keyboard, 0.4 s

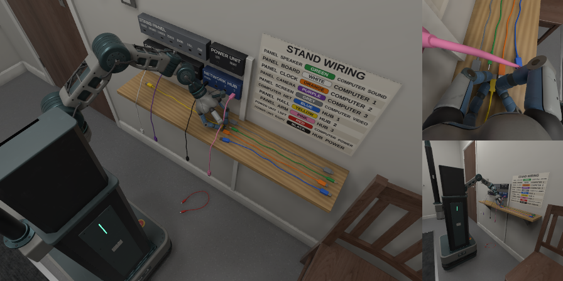R 45 899 776, 54 81 -24, -81 41 -41, 15, tips 0 -14 157, 21 0 124, 0 21 156, -21 0 156. Base. Camera 1693, 0 80 61, 100 0 0

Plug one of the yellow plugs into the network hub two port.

> d4 r14 s6 x15
